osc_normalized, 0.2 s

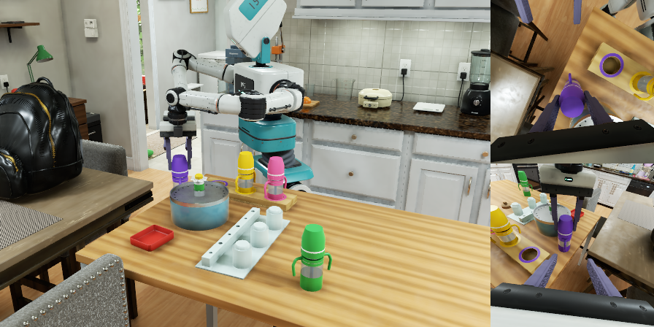R 450 30 155, 32 72 -62, 91 -41 0, 75. L 481 194 131, 1 0 -100, -97 25 -1, 59. Base. Camera 876 1780 715, -36 -87 -33, -92 38 0

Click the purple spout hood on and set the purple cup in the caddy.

[0.000, 0.000, 0.000, 0.000, 0.000, 0.000, -0.17, 0.003, 0.000, 0.035, 0.000, 0.000, 0.000, 0.20, 0.000, 0.000, 0.000]
